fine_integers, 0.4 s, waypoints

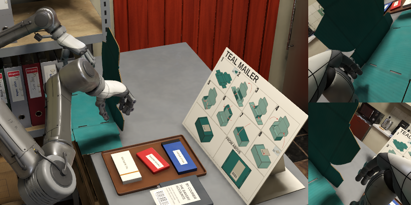R 528 -187 985, 8 8 -99, 99 5 9, 45, tips 14 20 134, 25 81 136, 7 81 135, -12 82 132. L 595 218 912, -1 -8 -100, -66 75 -5, 67, tips 12 -9 134, 25 -93 136, 6 -93 136, -11 -92 131. Base. Camera -71 -1319 1864, 46 70 -55, 83 -55 0
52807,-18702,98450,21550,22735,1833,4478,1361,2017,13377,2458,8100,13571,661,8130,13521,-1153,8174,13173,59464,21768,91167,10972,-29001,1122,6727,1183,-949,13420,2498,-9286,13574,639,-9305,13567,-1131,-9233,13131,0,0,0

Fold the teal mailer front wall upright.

42024,-17699,93289,15822,23774,641,4477,1341,1994,13376,2466,8173,13578,662,8108,13537,-1164,8146,13096,58501,17480,91281,5148,-31063,909,3736,1476,-2418,13415,2499,-7489,13576,636,-7500,13572,-1129,-7498,13135,3,6,-1
